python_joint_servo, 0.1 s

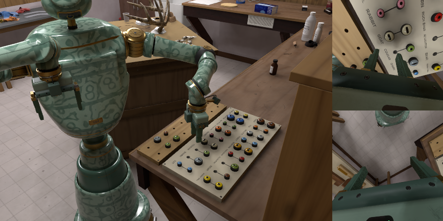R joints 115 38 -85 127 -105 116 -128, 324 -126 236, 0 0 -100, 0 100 0, 110. L joints 72 61 -72 107 -137 111 87, 447 321 51, 1 0 -100, 98 -20 1, 43. Torso joints 380. Base. Camera 1139 -138 699, -76 36 -54, 45 89 -3
right.servo_j([2.009, 0.672, -1.484, 2.216, -1.837, 2.016, -2.241])
right.gripper.move(0.110)
left.servo_j([1.254, 1.060, -1.248, 1.862, -2.399, 1.933, 1.512])
left.gripper.move(0.043)
torso.move(0.380)
base.move(0.000, 0.000, 0.000)

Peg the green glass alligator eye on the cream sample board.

left.servo_j([1.206, 1.072, -1.213, 1.963, -2.421, 1.957, 1.745])
